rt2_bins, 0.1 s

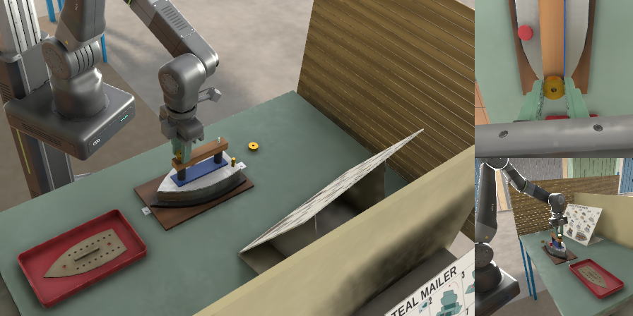R 506 -136 148, 0 0 -100, 93 -36 0, 25. Base. Camera 1009 -903 1036, -30 65 -70, 87 48 7

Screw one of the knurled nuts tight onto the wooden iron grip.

0 128 128 128 128 128 87 255 128 128 128
